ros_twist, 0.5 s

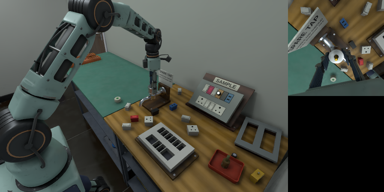R 599 174 126, 1 0 -100, -46 -89 0, 51. Base. Camera 130 -399 560, 48 68 -55, 80 -60 -4

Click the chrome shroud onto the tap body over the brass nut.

twist: {linear: {x: 0.001, y: 0.000, z: -0.024}, angular: {x: 0.00, y: 0.00, z: 0.00}}
gripper: {position: 0.042}
cmd_vel: {linear: {x: 0.000, y: 0.000}, angular: {z: 0.000}}
